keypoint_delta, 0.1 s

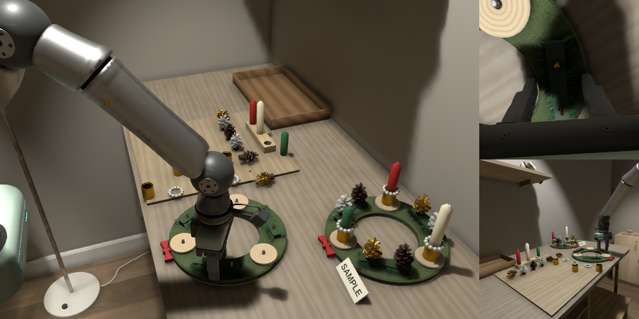R -52 657 579, 0 100 -1, -20 0 -98, 50. Camera 1572, -1 57 82, 100 1 0

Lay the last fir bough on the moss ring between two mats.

R500496500501501506499501494
